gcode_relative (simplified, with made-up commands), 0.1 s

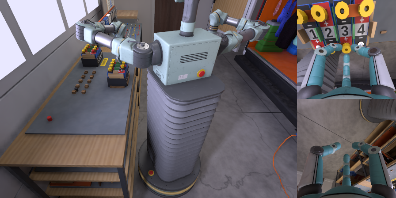R 328 -422 232, 0 0 -100, 33 94 0, 34, tips 0 -25 146, 22 12 147, -22 12 147. L 486 227 173, 0 0 -100, 100 6 0, 26, tips 0 21 146, 18 -11 147, -19 -10 147. Base. Camera -640 439 729, 72 -27 -64, -35 -94 1

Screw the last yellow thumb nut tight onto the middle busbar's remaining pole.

T1 G91 G1 X0.0 Y0.0 Z0.0 A0.0 B0.0 C0.0 S34.6
T2 G91 G1 X0.0 Y0.0 Z0.0 A0.0 B0.0 C12.3 S26.2
